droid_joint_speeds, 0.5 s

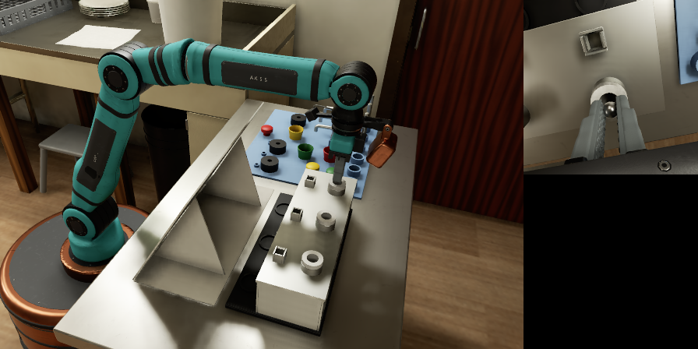R joints 3 19 69 1 92 -2, 850 -35 160, -1 1 -100, 2 100 1, 13. Base. Camera 913 -887 748, -23 78 -58, 95 31 3

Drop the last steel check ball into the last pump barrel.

[0.00, 0.00, 0.02, 0.00, -0.01, 0.00, 1.00, 0.000, 0.000, 0.000]
